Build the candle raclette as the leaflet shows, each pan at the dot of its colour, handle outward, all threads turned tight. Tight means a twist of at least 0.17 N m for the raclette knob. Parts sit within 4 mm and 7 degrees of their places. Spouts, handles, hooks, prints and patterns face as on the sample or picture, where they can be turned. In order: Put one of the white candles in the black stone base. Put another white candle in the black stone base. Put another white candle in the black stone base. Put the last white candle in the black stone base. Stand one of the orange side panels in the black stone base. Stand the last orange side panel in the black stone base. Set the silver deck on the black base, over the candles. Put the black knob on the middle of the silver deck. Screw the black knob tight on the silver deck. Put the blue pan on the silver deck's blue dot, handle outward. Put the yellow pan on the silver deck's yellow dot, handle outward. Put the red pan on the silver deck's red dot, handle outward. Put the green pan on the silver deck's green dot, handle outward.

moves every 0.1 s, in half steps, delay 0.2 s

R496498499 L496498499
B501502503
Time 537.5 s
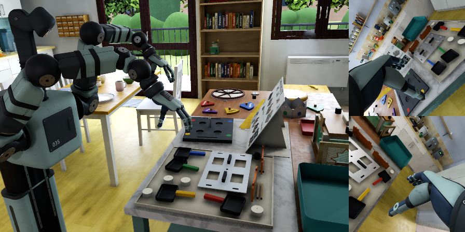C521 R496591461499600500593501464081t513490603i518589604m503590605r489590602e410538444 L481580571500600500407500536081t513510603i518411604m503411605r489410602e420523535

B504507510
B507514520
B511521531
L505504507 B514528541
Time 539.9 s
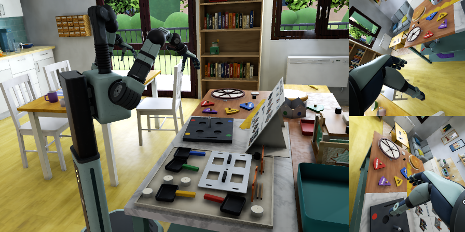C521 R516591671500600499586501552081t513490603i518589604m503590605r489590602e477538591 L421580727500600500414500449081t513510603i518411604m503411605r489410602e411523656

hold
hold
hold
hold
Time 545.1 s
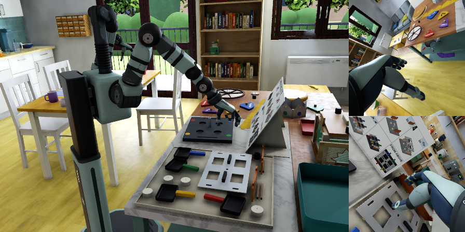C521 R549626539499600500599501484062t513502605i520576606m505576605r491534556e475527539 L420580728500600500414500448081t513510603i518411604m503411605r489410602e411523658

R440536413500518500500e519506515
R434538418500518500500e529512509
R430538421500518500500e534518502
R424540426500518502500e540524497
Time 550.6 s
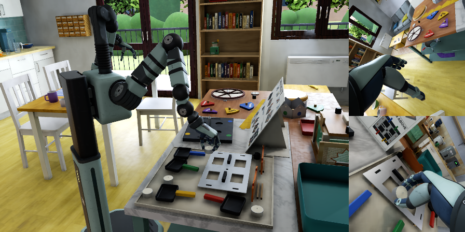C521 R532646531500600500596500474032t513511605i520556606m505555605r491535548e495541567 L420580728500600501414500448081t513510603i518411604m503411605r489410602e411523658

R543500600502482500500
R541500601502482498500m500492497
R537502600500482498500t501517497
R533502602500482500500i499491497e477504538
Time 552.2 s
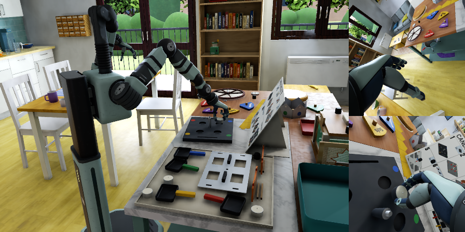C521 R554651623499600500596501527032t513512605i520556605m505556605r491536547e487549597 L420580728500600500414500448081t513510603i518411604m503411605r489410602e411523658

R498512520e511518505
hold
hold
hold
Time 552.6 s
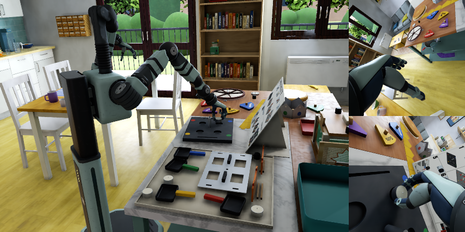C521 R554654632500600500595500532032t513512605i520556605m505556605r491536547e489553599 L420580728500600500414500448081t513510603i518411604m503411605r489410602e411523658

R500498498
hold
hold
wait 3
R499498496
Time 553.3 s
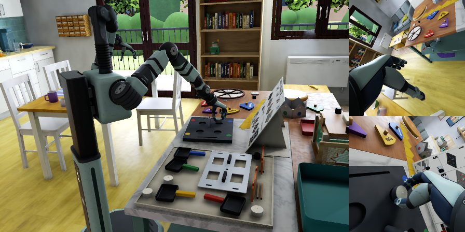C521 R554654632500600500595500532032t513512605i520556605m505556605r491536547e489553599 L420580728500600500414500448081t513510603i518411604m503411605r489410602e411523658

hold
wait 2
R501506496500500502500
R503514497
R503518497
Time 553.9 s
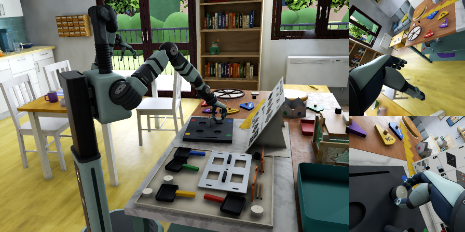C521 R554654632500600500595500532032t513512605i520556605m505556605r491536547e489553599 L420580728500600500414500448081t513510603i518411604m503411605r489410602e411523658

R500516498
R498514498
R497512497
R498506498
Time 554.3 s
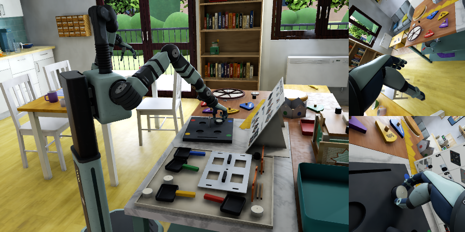C521 R555658631499600500595501532032t513512605i520556605m505556605r491536547e491556599 L420580728500600500414500448081t513510603i518411604m503411605r489410602e411523658

R498502498
hold
hold
hold
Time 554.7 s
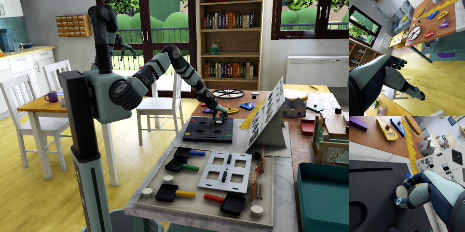C521 R554660631499600500595501532032t513512605i520556605m505556606r491536547e492557600 L420580728500600500414500448081t513510603i518411604m503411605r489410602e411523658

Rt500510499i499495499m500495498
Rt500501500i500500501m500499500
Rt500499500i500501500m500501500
hold
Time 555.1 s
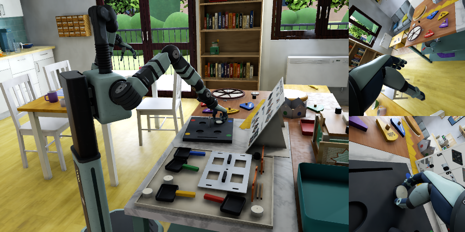C521 R554660631499600500595501532032t513511605i520557605m505556606r491536547e492557600 L420580728500600500414500448081t513510603i518411604m503411605r489410602e411523658

Rt500499500i500501499m500501500
Rm500501500
Rt500495500i500505500m500505500
Rt500494500i500511500m500513499r500499504
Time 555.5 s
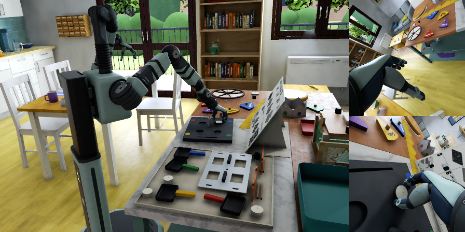C521 R554660631499600500595501532036t513510605i520559605m505558606r491536547e492557600 L420580728500600500414500448081t513510603i518411604m503411605r489410602e411523658

Rt500492499i500513500m500519498r500498505
Rt500492500i500513500m500516499r500498506
Rt500495500m500508500r500499504
Rt500498500m500502501r500500503
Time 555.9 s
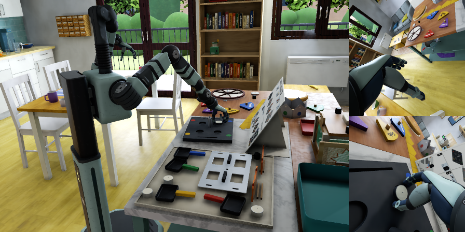C521 R554660631499600500595501532056t513503604i520570605m505573605r491535551e492557600 L420580728500600500414500448081t513510603i518411604m503411605r489410602e411523658

R498492498t500501500r500500502
R499480496t500502500
R500468484500504500500t500502500
R499460459500508500500
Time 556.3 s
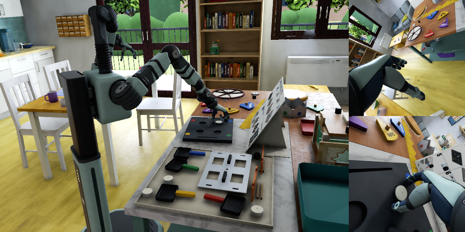C521 R554659631499600500595501532064t513500605i520576605m505577605r492534555e492556600 L420580728500600500414500448081t513510603i518411604m503411605r489410602e411523658

R499462432500512500500
R500470410500518500500
R503478396500520500500
R504482392500522500500
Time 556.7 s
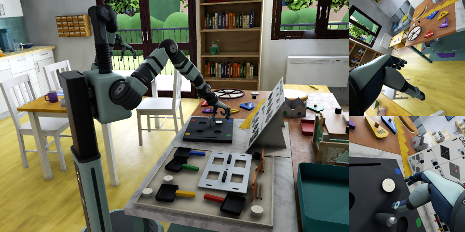C521 R554652623499600500596501527063t513501605i520576605m505577605r492534555e490549595 L420580728500600500414500448081t513510603i518411604m503411605r489410602e411523658

R502482392500522500500
R502482392500522500500
R500484391500520500500
R499486393498520500500
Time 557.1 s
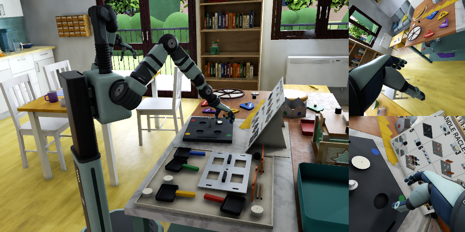C521 R555647600499600500599501511063t513501605i520576605m505577605r492534555e490542585 L420580728500600500414500448081t513510603i518411604m503411605r489410602e411523658

R501486394498522500500
R502486392500522500500
R502486392500522500500
R501486394500522500500
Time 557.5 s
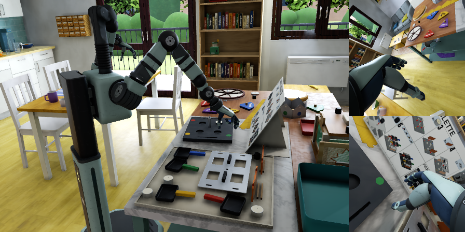C521 R556644574499600500600501492063t513501605i520576605m505577605r492534555e491538574 L420580728500600500414500448081t513510603i518411604m503411605r489410602e411523658

R499488393500520500500
R500490391500520500500
R502488392498522500500
R501488394498522500500
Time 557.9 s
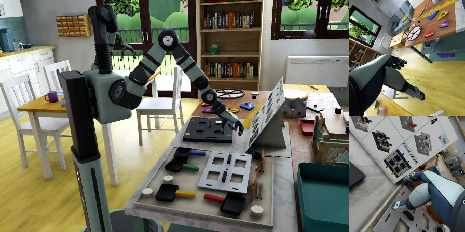C521 R557641551499600500597501476063t513501605i520576605m505577605r492534555e491536562 L420580728500600500414500448081t513510603i518411604m503411605r489410602e411523658

R501488394500522500500
R499490393500522500500
R499490393500522500500
R499490393500522500500
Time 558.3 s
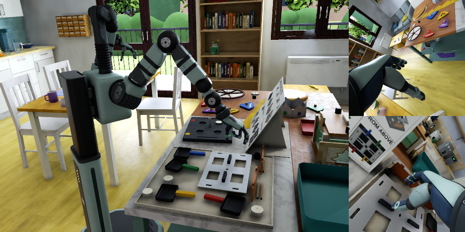C521 R558639527499600500592501460063t513501605i520576605m505577605r492534555e491536550 L420580728500600500414500448081t513510603i518411604m503411605r489410602e411523658

R499490393498522500500
R501492394498520500500
R501494394500520500500
R499498393500522500500
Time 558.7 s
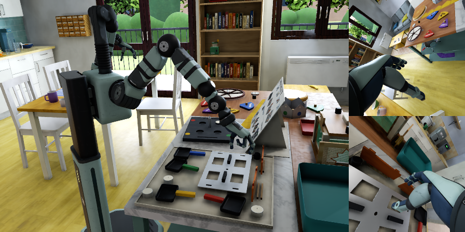C521 R558637504499600500584501446063t513501605i520576605m505577605r492534555e492538540 L420580728500600500414500448081t513510603i518411604m503411605r489410602e411523658

R499502393498522500500
R499504393498522500500
R499506395500522500500
R499510395500522498500
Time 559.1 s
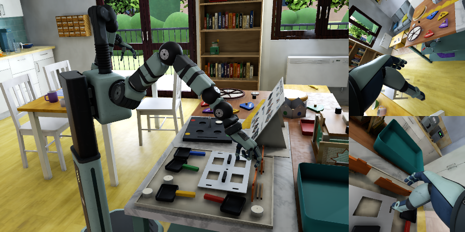C521 R559637480499600500574501433063t513501605i520576605m505577605r492534555e494545530 L420580728500600501414500448081t513510603i518411604m503411605r489410602e411523658

R498518397498520498500
R498524399498520500500
R501536414500518500500
R499554438500514500500
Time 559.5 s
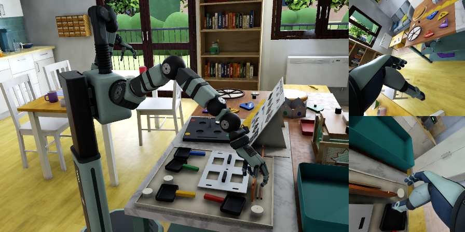C521 R560641457499600501563501422063t513501605i520576605m505577605r492534555e496556518 L420580728500600501414500448081t513510603i518411604m503411605r489410602e411523658

R499554461498508498500
R497538479498504498500
R498518491
hold
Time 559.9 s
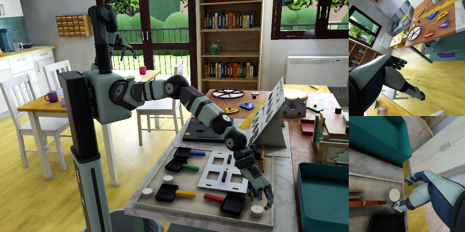C521 R560652444499600501555501417063t513501605i520576605m505577605r492534555e498572510 L420580728500600501414500448081t513510603i518411604m503411605r489410602e411523658

R498498502
hold
hold
hold
hold
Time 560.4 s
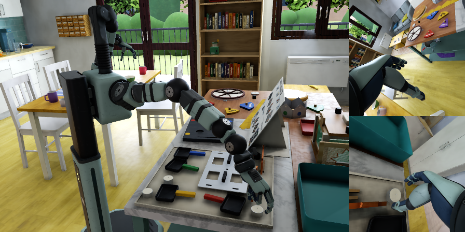C521 R560654444500600501555501416063t513501605i520576605m505577605r492534555e499575509 L420580728500600501414500448081t513510603i518411604m503411605r489410602e411523658

hold
R497496505
hold
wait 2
R495510505498502500500t500503500i500497500m500497500
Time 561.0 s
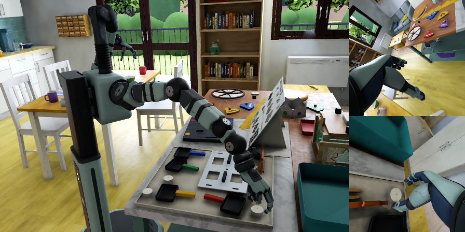C521 R560654444500600501555501416063t513501605i520576605m505577605r492534555e499574509 L420580728500600501414500448081t513510603i518411604m503411605r489410602e411523658

R494524509t500505500i500495500m500495500
R496526507
R497522503t500505500i500495500m500495500
Rt500504500i500495500m500495500
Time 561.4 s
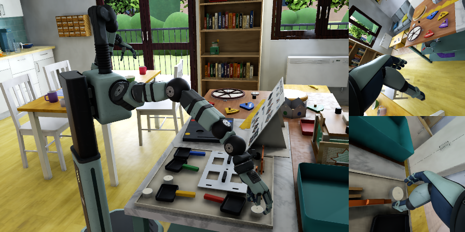C521 R560655445500600500554500416060t513503605i520575605m505576605r492534555e499575510 L420580728500600501414500448081t513510603i518411604m503411605r489410602e411523658

Rt500504500i500495500m500495500
R496498501t500504500i500495500m500495500
Rt499504500i500495500m500495500
Rt499504500i500495500m501495500
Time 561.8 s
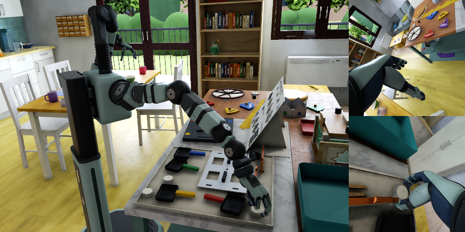C521 R560659445500600500554500416047t513509605i520568605m505569605r492534555e500577510 L420580728500600501414500448081t513510603i518411604m503411605r489410602e411523658

Rt500504500i500495500m501495500
Rt500504500i500495500m500495500
Rt500504500i500495500m500494500
Rt500501500i500499500m500499500
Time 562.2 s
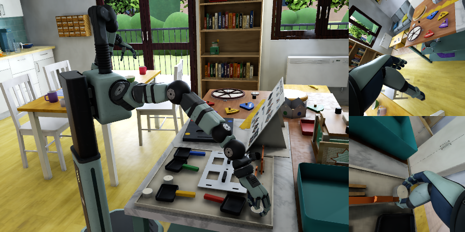C521 R560660445500600500554500416038t512513605i520562605m505563605r492534555e500577510 L420580728500600501414500448081t513510603i518411604m503411605r489410602e411523658

Rt501508499i499497499m500497499
Rt501515497i499494498m500495497r500500498
Rt501519496i499491498m499492497
R498494502r500500498
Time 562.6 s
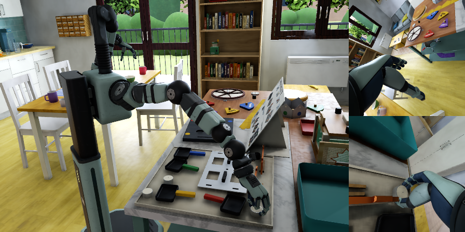C521 R560660445500600500554500416034t513514605i520560605m505560606r492534555e500577510 L420580728500600501414500448081t513510603i518411604m503411605r489410602e411523658

R498480502t501518496i499490498m500491497r500500498
R497462503r500500498
R497436512500498500500r500500498
R495416523500494500500
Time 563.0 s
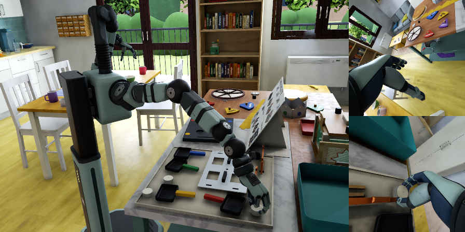C521 R560657445500600500554500416032t512515604i520559605m505560605r492534552e499576510 L420580728500600501414500448081t513510603i518411604m503411605r489410602e411523658

R493408541500490500500r500500498
R489416559500488500500
R484442580500482500500
R482470598500476500500m499491498r500501498
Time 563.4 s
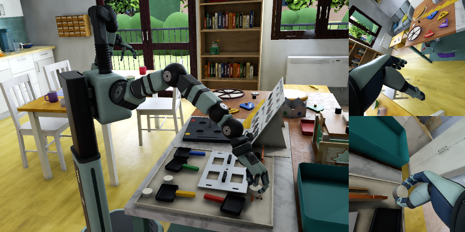C521 R559640452500600500559500419032t512515604i520559605m506560605r492534550e497562514 L420580728500600501414500448081t513510603i518411604m503411605r489410602e411523658

R482484607500476500500
R484488609500476500500e492450564
R484492609500474500500e496458571
R484494609502474500500r500501499e492464564
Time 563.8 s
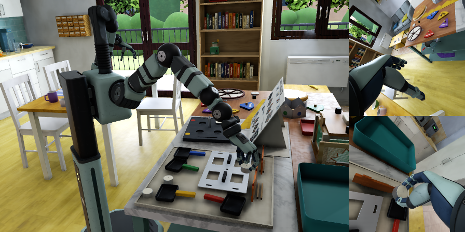C521 R556634474500600499571499430032t512515604i520559605m505560605r492535548e492545525 L420580728500600501414500448081t513510603i518411604m503411605r489410602e411523658

R482492609502476500500e483466556
R482492609500476500500e480468553
R482494609500474500500
R482494609502474500500
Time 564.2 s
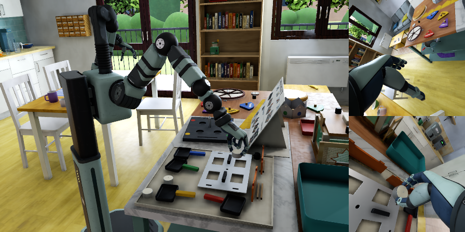C521 R552632497500600499583499445032t512515604i520559605m505560605r491536547e490537539 L420580728500600501414500448081t513510603i518411604m503411605r489410602e411523658

R484494609502474502500
R484496609500476500500
R482496607500476500500
R482496607502476500500
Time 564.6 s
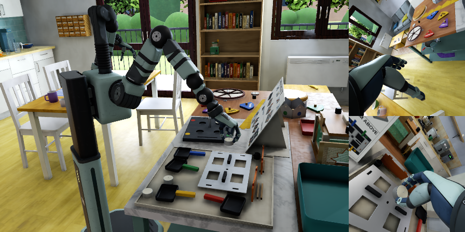C521 R548632521500600499593500462032t512515604i520559605m505560605r491536547e485531551 L420580728500600501414500448081t513510603i518411604m503411605r489410602e411523658

R484498609502474500500
R484498609500474500500
R482498607500476500500
R482500607500476500500
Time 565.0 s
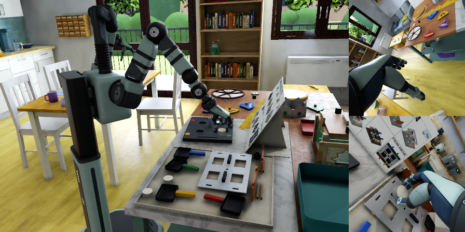C521 R545631542500600500598500478032t512515604i520559605m505560605r491536547e480528562 L420580728500600501414500448081t513510603i518411604m503411605r489410602e411523658

R482500607502474500500
R484500607502474500500
R484500607500476500500
R484500607500476500500e481506541
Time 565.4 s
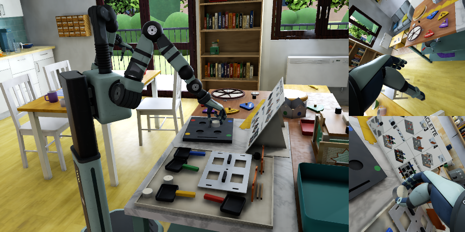C521 R541632569500600500600500499032t512515604i520559605m505560605r491536547e475528574 L420580728500600500414500448081t513510603i518411604m503411605r489410602e411523658

R482502609502474500500
R482502607502474500500
R483504605500476500500e496508520
R484504607500476500500e509506504
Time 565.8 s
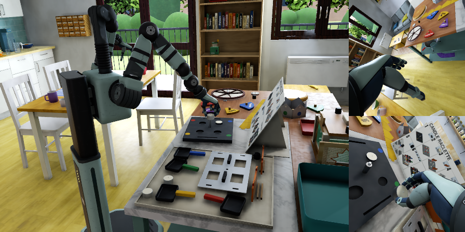C521 R537632593499600499598501519032t512515604i520559605m505560605r491536547e470529584 L420580728500600500414500448081t513510603i518411604m503411605r489410602e411523658

R485506605502474500500e520510502
R486516601502474500500e523518515
R488540592502478498500e537532525
R489562577502482498500e545546537
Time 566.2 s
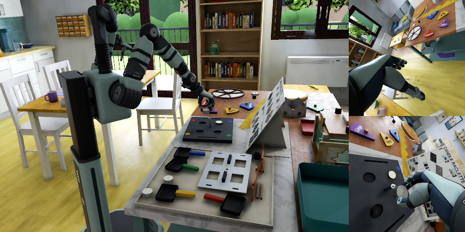C521 R534634617499600499593501537032t512515604i520559605m505560605r491536547e470530587 L420580728500600500414500448081t513510603i518411604m503411605r489410602e411523658

R491572559502486500500e552552534
R492570543500490500500e552552526
R496552526500494500500e537542518
R497532512
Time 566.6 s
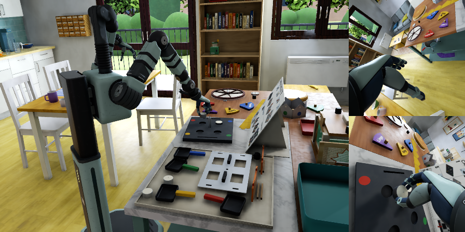C521 R531648633499600500587501548032t512515604i520559605m505560605r491536547e479539594 L420580728500600500414500448081t513510603i518411604m503411605r489410602e411523658

R497514503500498498500
hold
hold
hold
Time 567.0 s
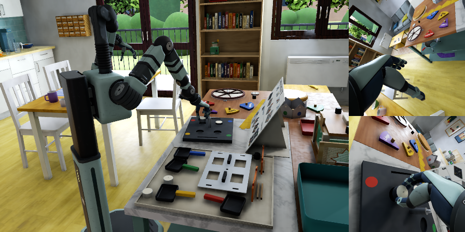C521 R531654636500600499586501551032t512515604i520559605m505560605r491536547e484545597 L420580728500600500414500448081t513510603i518411604m503411605r489410602e411523658

hold
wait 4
R499500496
R501500494
R501500494
